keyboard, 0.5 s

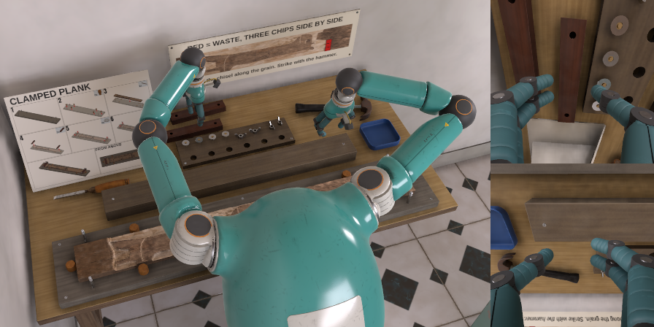R 268 1256 1193, -6 98 21, -94 2 -35, 45, tips 0 -32 145, 12 31 146, -12 30 146. L -152 1323 1307, -1 100 0, 35 0 -94, 46, tips 0 32 145, 12 -31 147, -12 -31 147. Base. Camera 1376, 0 77 64, 100 0 0

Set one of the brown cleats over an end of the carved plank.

L> a4 f52 w2 e1
